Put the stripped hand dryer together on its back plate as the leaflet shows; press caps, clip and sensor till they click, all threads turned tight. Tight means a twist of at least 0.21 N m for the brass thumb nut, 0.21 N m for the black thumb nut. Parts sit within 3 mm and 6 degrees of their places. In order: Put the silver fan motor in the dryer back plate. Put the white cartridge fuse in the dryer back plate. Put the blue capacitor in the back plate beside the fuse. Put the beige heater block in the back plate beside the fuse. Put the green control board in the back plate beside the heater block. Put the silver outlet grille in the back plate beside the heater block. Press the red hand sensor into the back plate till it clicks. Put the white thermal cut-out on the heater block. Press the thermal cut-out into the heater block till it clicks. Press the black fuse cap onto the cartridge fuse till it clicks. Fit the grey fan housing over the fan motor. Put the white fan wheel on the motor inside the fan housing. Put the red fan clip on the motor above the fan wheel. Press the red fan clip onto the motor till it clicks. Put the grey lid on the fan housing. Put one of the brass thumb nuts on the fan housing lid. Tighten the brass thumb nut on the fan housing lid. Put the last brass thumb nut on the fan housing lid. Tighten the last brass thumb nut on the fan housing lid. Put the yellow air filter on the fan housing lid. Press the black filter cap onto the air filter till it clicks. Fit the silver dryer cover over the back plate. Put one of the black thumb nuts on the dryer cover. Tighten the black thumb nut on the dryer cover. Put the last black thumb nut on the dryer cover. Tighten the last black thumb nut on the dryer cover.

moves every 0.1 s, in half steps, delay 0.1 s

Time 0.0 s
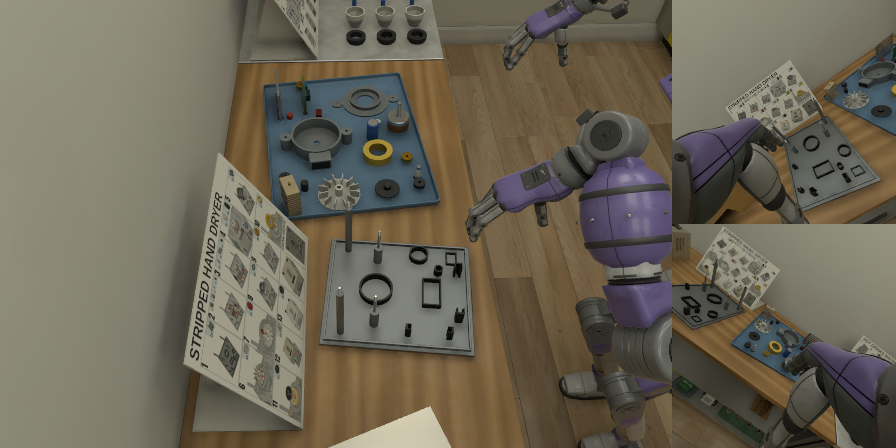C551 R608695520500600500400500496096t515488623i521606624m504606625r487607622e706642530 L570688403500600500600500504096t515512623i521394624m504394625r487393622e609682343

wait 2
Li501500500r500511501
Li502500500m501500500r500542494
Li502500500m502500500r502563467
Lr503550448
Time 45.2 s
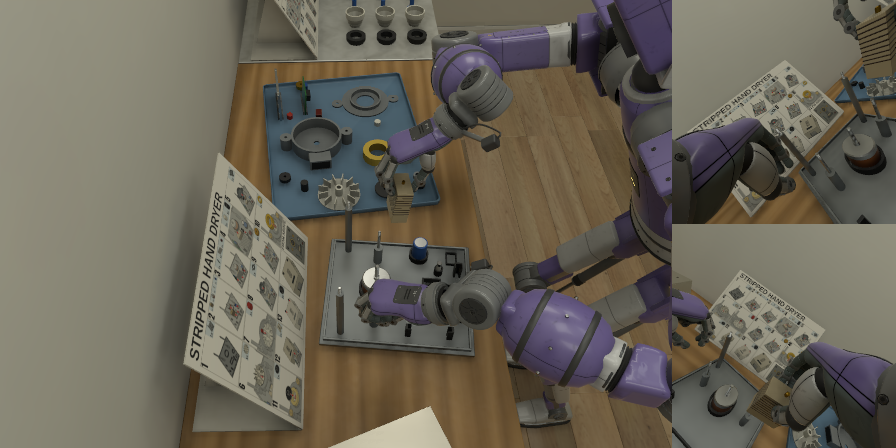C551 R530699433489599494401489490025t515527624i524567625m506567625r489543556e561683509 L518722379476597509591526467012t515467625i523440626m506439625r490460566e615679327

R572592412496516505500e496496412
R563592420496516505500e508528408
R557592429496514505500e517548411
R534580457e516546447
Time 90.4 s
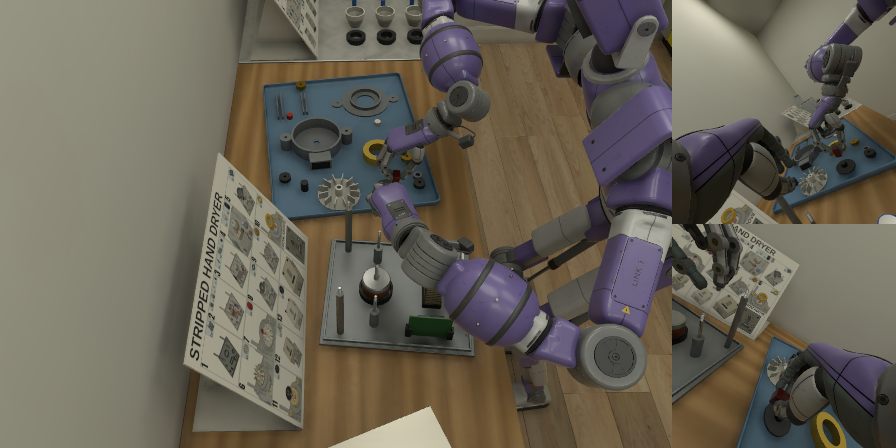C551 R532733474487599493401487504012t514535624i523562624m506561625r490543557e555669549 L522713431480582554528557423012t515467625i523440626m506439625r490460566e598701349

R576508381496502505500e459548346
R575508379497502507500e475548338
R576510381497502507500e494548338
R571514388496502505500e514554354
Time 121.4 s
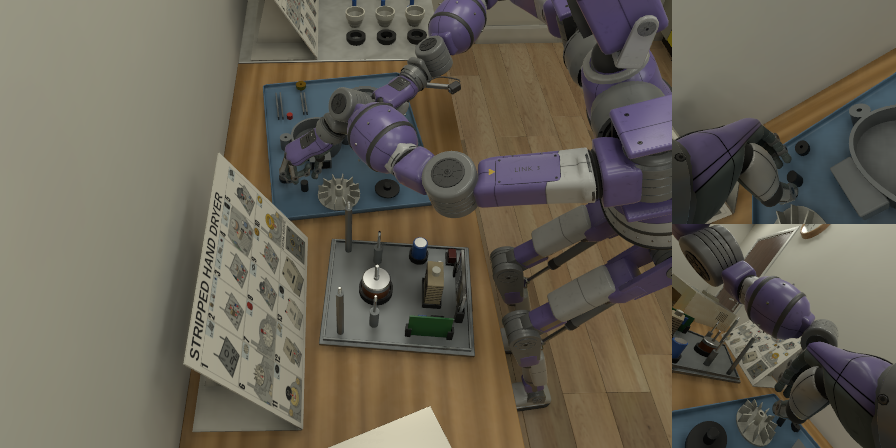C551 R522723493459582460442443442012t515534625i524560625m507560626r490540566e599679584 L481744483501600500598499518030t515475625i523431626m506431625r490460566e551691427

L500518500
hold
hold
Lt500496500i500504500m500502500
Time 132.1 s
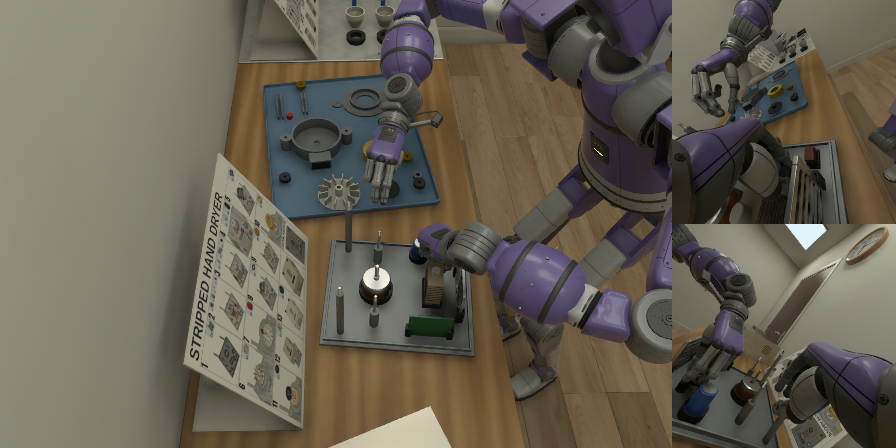C551 R522723449481582446473443423012t515534625i524560625m507560626r490540566e551679565 L551744422503600504542502409009t514467624i523442625m506444624r490457556e617692356

L499496498
L499492498
Lt502487496
Li499508497m500504498
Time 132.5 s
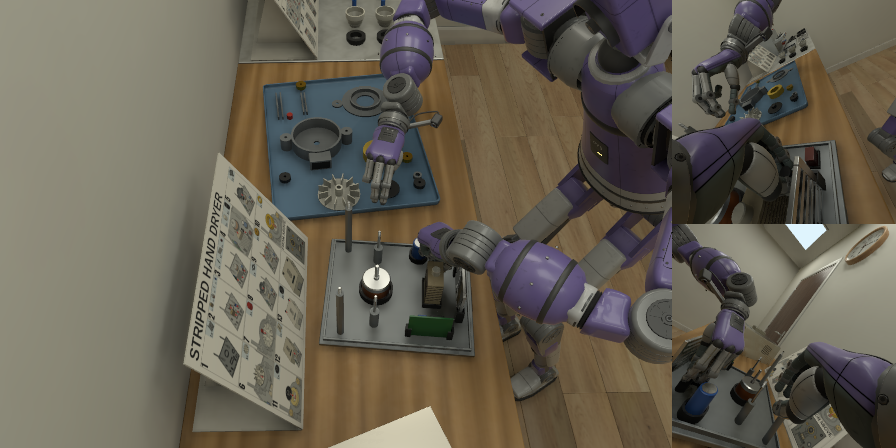C551 R522723449481582446473443423012t515534625i524560625m507560626r490540566e551679565 L551743422504600504542502409009t514467624i523442625m506443625r490457556e617692356

Lt502489496i499507497m500503498
Lt502489497
Lt501492498i499505498m500502499
Lt500497500i499502500m500501500
Lt500501500i500500501m500500501
Lt500501500i500499500m500499500
Lt500502499i500499499m500498499
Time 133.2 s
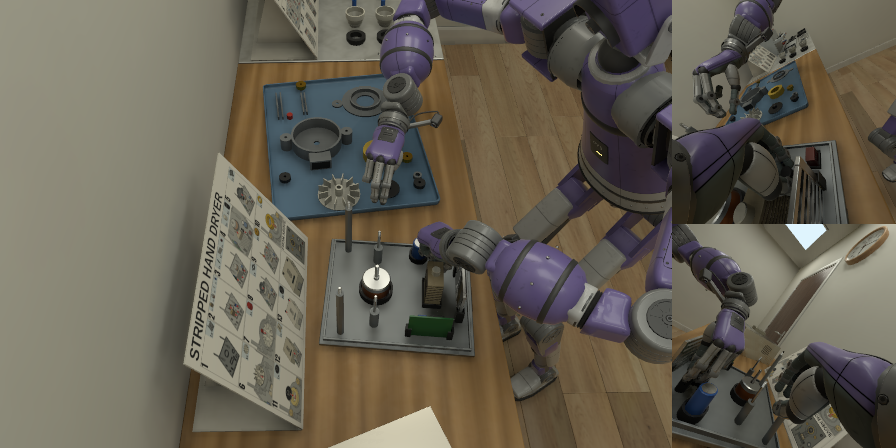C551 R522723449481582446473443423012t515534625i524560625m507560626r490540566e551679565 L551743422504600504543502410012t515468625i524440626m506442626r490457556e617691356

Lt500502499i500498499m500497499
Lt500505500i500494500m500493500r500501501
Lr500501505
Lt500502500r500501505
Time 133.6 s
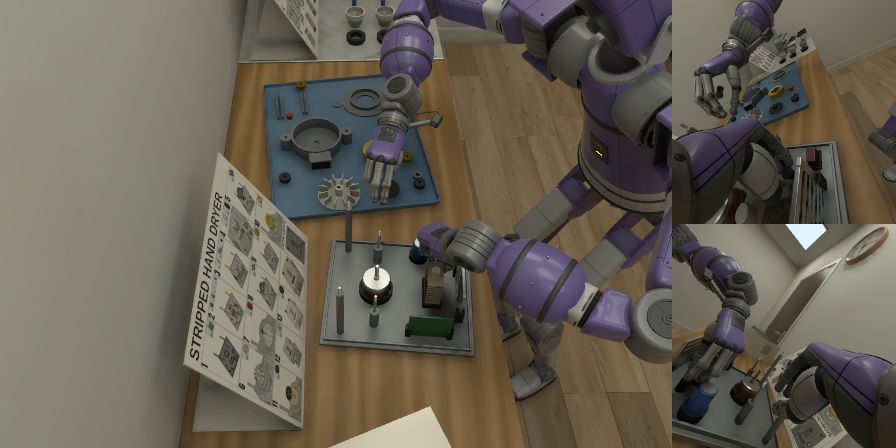C551 R522723449481582446473443423012t515534625i524560625m507560626r490540566e551679565 L551742422504600504543502410018t515471624i524437625m506438625r490457556e617691356

Lm500497500r500501505
R499500503500502500500t500498500i500502500m500502500 L500496500r500501505
R492500514503510498500t500497500i500503500 L500476500m500499500r500501504
R487500527506518494500t500498500i500502500 L500450500r500501503
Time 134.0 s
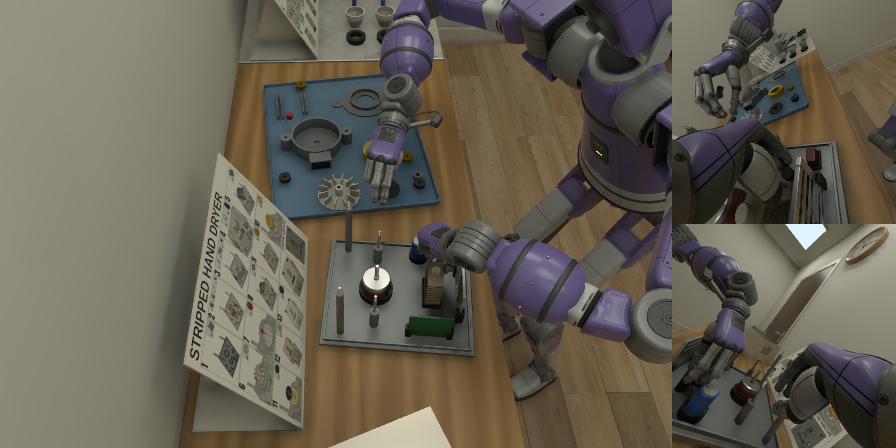C551 R522723449481582446473443423012t515533625i524561625m507561626r490540566e551679565 L551742422504600504543502410024t515473624i524434626m506434625r490459563e617691356

R483502537507524493500t500496500i500504500m500504500 L500424496501494502500m500501500
R481502538507524493500t500498500i500502500m500502500 L494414487501486502500t500499500i500501499m500502500
R480502539507526493500t500495500i500505500m500505500 L485428469503470505500t501496499i499504499
R481500538507526493500t501498500i500501500m500502500 L480458453507454507500t500499500i500502500e541474479
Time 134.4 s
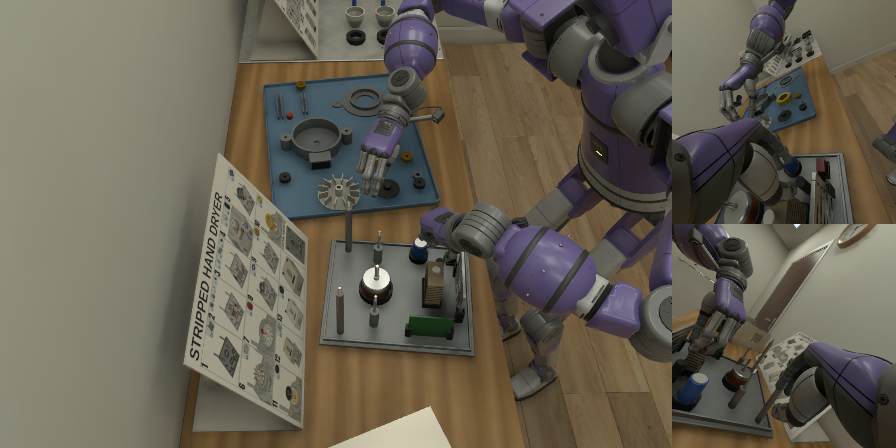C551 R518723456477585453459448425020t514529625i524565625m507564626r490540566e554677568 L550728421503600504547502412024t515473624i524434625m506434625r490460566e618686354

R481502538507526493500t501494500i500506500m500506500 L475480442508444509500t500497500i500501500m500501500
R481502538507526493500t500498500i500501500m500501500 L475494445506442510500t501491498i499504499m500505499r500500498
R480502539507526493500t500494500i500506500m500506500 L475500445506442510500t500501500i499500500m500499500r500500501
R480502539507526493500t500498500i500501500m500501500 L475500445505444511500t500495499i500503499m500503499r500500499
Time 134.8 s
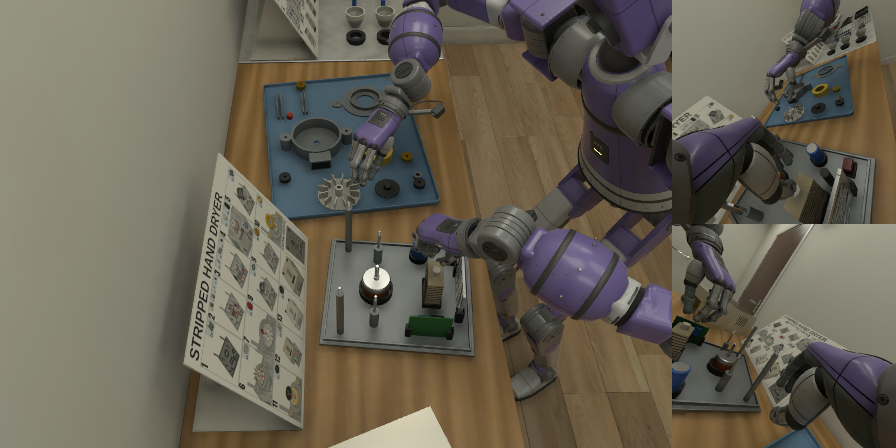C551 R514724464474589462443454432030t515525625i524569625m507569626r490540566e557675571 L545723411495600508575509434016t515468623i524437625m506437625r490460565e627682350

R480502539507526493500t500493500i500507500m500507500 L475500445502444511500t499503502i501500501m500500501r500500501
R481502538507526493500t500499500i500501500m500501500 L473502446502442511500t500498500i500501500m500502500
R479502537506524491500t500494500i500506500m500506500 L474502448500442512500t501488496i499506498m500506498r500500498
R479504537506526491500t500499500i500501500m500501500 L474502448500442512500t500499500i500501500m500501500r500500501
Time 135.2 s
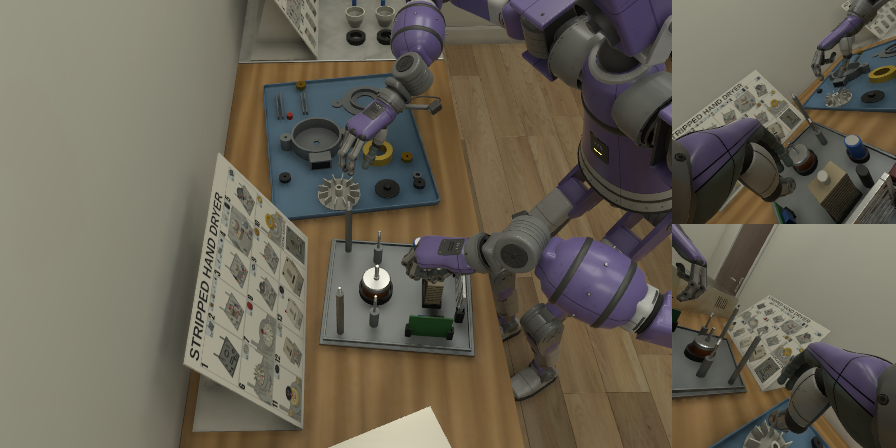C551 R510724473472592471429460442039t515520625i524574625m507574626r490540566e559673573 L539723399484599506593517469014t515467624i524438625m506438625r490460566e633683349

R480504539506526491500t500493500i500507500m500507500 L476500451500446512500t500497500i500501500m500501500r500500499
R480504539506526491500t500499500i500501500m500501500 L479500456500450512500t499507503i501497502m500498502r500500502e493514504
R478504540506526491500t500494500i500506500m500506500 L487500473500468507500t500499500i500501500m500501500r500500501e493510504
R479504537506526491500t500498500i500501500m500501500 L494500490t500504501i500499501m500500501e495504503
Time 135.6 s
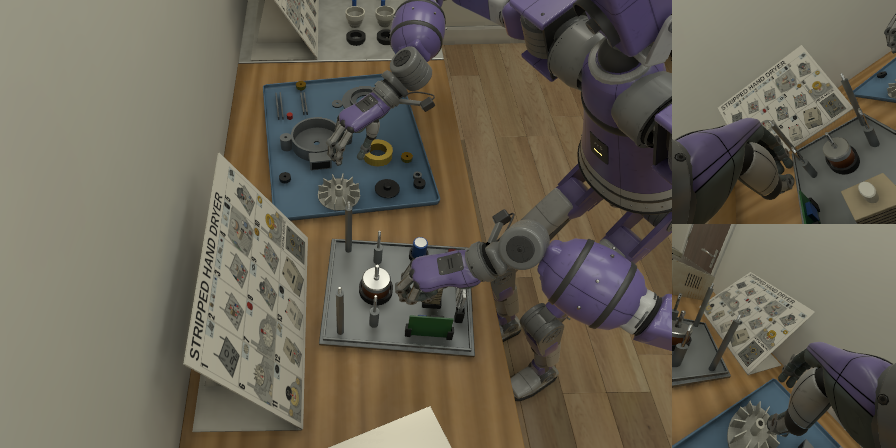C551 R506725481474594480417467454049t515515625i524579625m507579626r490540566e560672574 L534723389475597499597525506008t515463623i523440625m506440625r490460565e633687350

R480504539505526492500t500493500i500506500m500506500 Le498500501
R480504539505524492500t500498500i500501500m500501500 Li500499500
R478504540505526492500t500494500i500506500m500506500
R477504538504526491500t500498500i500502500m500502500
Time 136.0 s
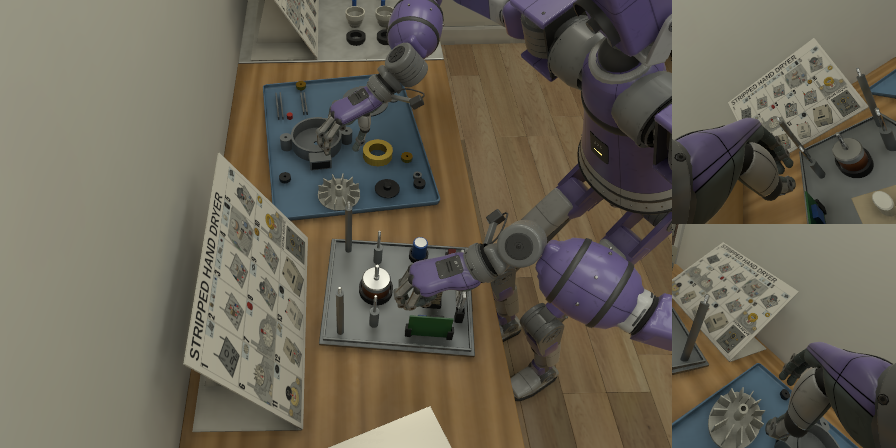C551 R502726489477596488409474469058t515510625i524583626m507583626r490540566e560672574 L533723388474597498596526511012t515466624i523440626m506440626r490460566e633687350

R479506537504526491500t500493500i500507500m500507500
R478506540504526491500t500497500i500503500m500503500
R478508540502526489500t500493500i500507500m500507500
R478508540502526489500t500497500i500503500m500503500
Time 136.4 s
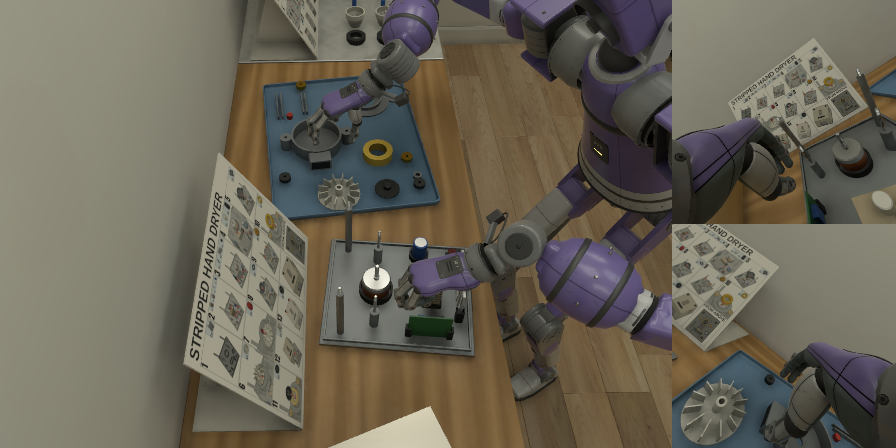C551 R497727497481598494403481486069t515505625i524589626m507589626r490540566e559672573 L534723388474597498596526511012t515467624i523440625m506440626r490460566e633687350

R478508540501526490500t500492500i500508500m500508500
R480506539501526490500t500496500i500504500m500504500
R478508540501526490500t501492500i500507500m500508500
R478508540501526490500t501496500m499504500
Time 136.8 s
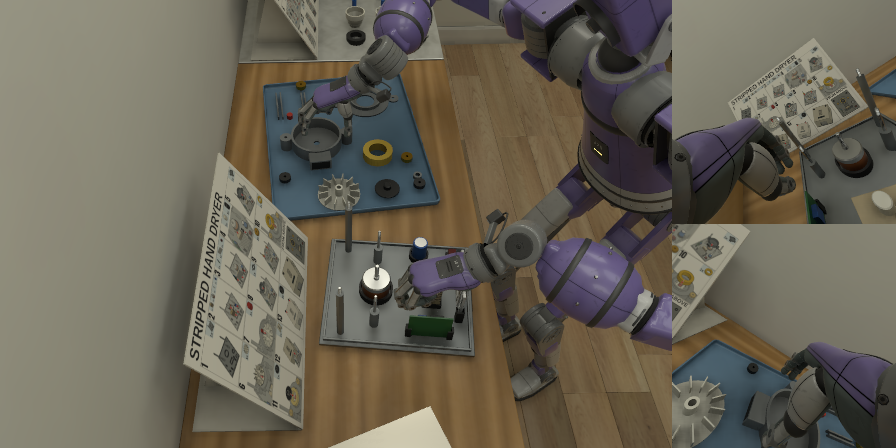C551 R493729506488599497401488504084t514498625i524596626m507596626r490540566e559672573 L534723388474597498596526511012t515467624i523440625m506440626r490460566e633687350

R476508541501526490500t500494499i500505499m499506499
R478508540501526490500i500503499m500504499
R478514540501524490500t500495499i500505499m500506500
R480522536501524490500m500504500
